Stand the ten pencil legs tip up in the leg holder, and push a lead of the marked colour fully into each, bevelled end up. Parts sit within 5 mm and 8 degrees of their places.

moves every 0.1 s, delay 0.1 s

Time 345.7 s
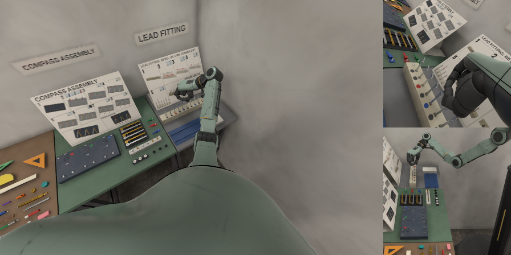C556 R482652407477597504408477531000t521551627i526562630m508553578r487551570e512630319 E514556

R497510498t501504499i499495498m500499503r500499503
R496509498t501502500i499496499m500499504r500499503
Rr500499503
R498509499t502503500i501495498m500500502
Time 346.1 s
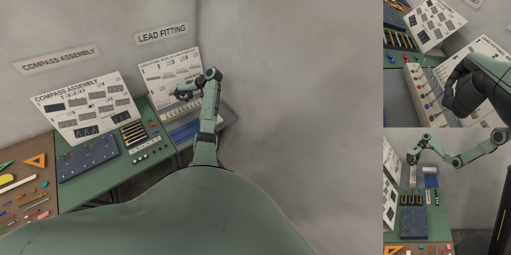C556 R481652406477597504408477530000t521550627i525563630m508552583r487549573e512630319 E514556

Rt502504500i501494498r500500501
hold
Rt502505499i501493497
Rt502506499i501492497
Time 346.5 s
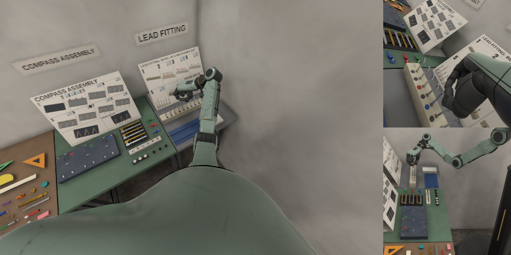C556 R481652406477597504408477530000t521550627i525563630m508552584r487549575e511630319 E514556

R498509500r500500499
Rt503507498i502491496m500500499
R498509500
Rt503508497i502490495
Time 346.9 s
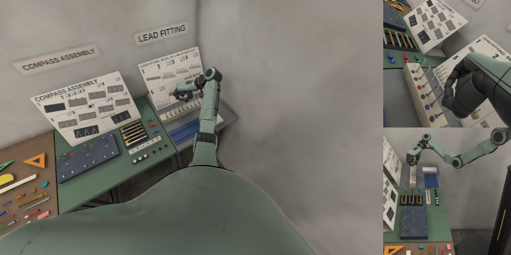C556 R481652406477597504408477530000t521550627i526563630m508552583r487549574e511630319 E514556

Rr500501499
Rt502509497i499490495m500500499
Rt501510496
Ri499490495r500500499
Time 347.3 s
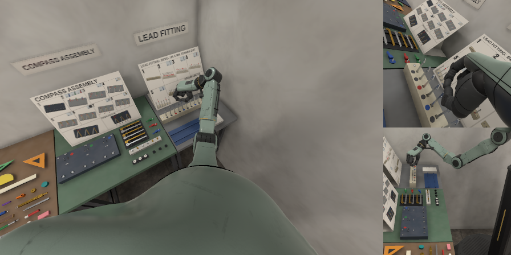C556 R481653406477597504408477530000t521550627i527563630m508552582r487550573e511630319 E514556

R500509500
R500510500i502489494m500501499
R501511501t503510496
R501511501
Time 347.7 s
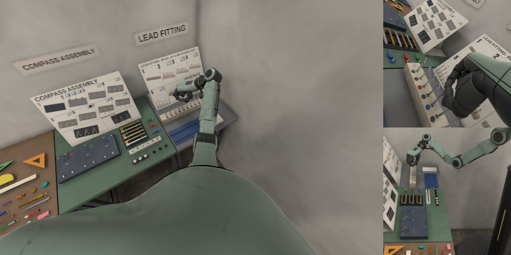C556 R481653406477597504408477530000t521550627i527563630m508553582r487550572e511631319 E514556

R501512500
R501513500t502511495
Ri500488494
Ri500487494r500500499
Rt503512495i501486493m500500499
